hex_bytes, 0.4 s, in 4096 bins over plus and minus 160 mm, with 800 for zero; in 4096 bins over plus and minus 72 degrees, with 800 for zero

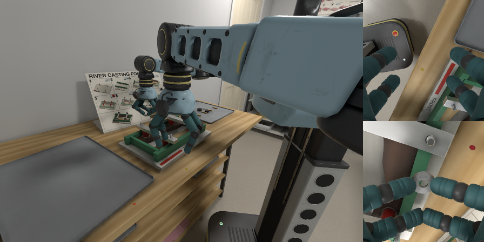R -141 270 685, 2 100 0, -95 2 32, 11, tips 19 -14 108, 19 14 108, -19 5 108, -19 -6 108. L -7 205 351, 0 100 0, -95 0 32, 56, tips 19 36 131, 19 -36 131, -19 -36 131, -19 36 131. Base. Camera 376, 1 39 92, 100 -4 0

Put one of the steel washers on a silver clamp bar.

8C6825805802801809FFF8008008008008008008008008008008008008057FF8018008008007F2800800800800800800800800800800800800800800800
